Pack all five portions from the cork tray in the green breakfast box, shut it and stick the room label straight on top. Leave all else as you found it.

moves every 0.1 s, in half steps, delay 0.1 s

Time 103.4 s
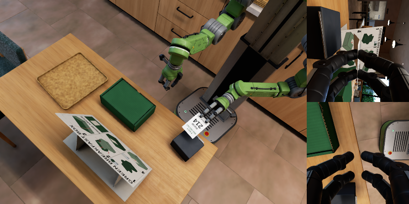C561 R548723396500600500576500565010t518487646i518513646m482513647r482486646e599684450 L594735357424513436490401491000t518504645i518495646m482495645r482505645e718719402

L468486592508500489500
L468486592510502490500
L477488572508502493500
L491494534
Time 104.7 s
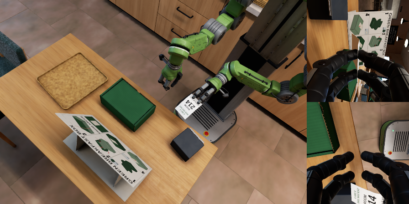C561 R548723396500600500576500565010t518487646i518513646m482513647r482486646e598684450 L586732381426526438480403483000t518504645i518495646m482495645r482505645e704721394

B517470508
B521462509
B525455511
B527450513
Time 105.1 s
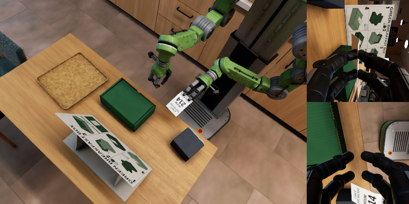C561 R533723399500600500574500567010t518487646i518513646m482513647r482486646e585684453 L571732385427526436481403483000t518504645i518495646m482495645r482505645e691721400

B530446514
B531443515
B532442515
B532442515
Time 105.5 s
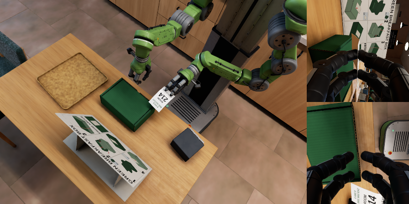C561 R510723403500600500571500570010t518487646i518513646m482513647r482486646e560684459 L548732391430526433481403482000t518504645i518495646m482495645r482505645e669721411

Li500544461m500541467r500460467 B532443514
B530445514
B528449513
B525455512
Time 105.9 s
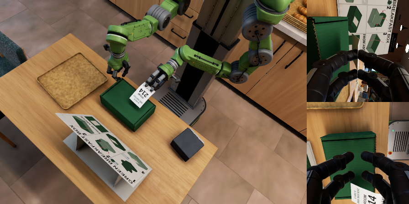C561 R488723406500600500569500573010t518487646i518513646m482513647r482486646e533683464 L527732395433526430482404481000t518504645i518495646m482495645r482505645e644721421

B521462510
B517469508
B512478505
B507487503
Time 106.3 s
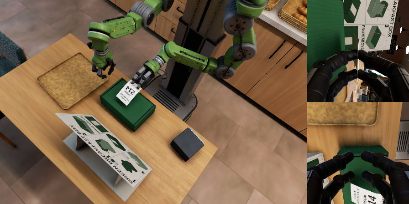C561 R470723407500600500566500575010t518487646i518513646m482513647r482486646e514683467 L509732398436526428482404480000t518504645i518495646m482495645r482505645e626721427

hold
hold
hold
hold
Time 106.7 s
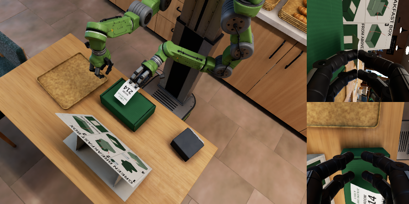C561 R468723407500600500566500575010t518487646i518513646m482513647r482486646e510683468 L508732398436526428483403480000t518504645i518495646m482495645r482505645e623721428

hold
R500502497 L494502501501500498500
R517508478 L485512494511500488500
R538516456 L477522488520498483500
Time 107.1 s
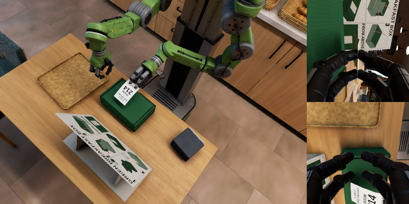C561 R469723406500600500566500575010t518487646i518513646m482513646r482486646e510684467 L507733398436528428481404479000t518504645i518495646m482495645r482505645e623721428

R545520447 L483524490518498486500
R547520445 L494524495510500490500
R545520444 L500522503508502493500
R544520445 L506522509508500493500
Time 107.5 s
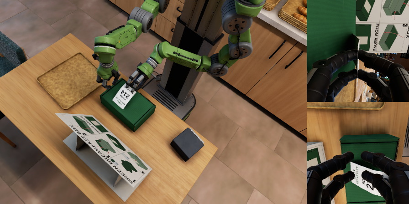C561 R478728394500600501566499575010t518487646i518513646m482513647r482486646e512686461 L503739396440542432472409468000t518504645i518495646m482495645r482505645e617722430

R543522450 L508522509509500492500
R538526456 L507522508512500491500
R534530465 L504522505516500485500
R527536475 L502520504520500483500
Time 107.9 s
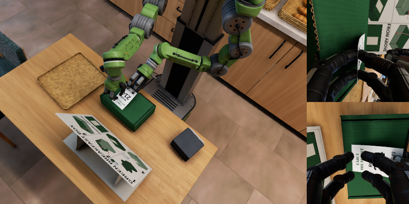C561 R487734383500600501566499575010t518487646i518513646m482513647r482486646e514689453 L505744397443551436466414461000t518504645i518495646m482495645r482505645e617721431

R517546490 L500510503514500488500
R510550503
R507548508 L500500503i500544460m500540468
R505540506
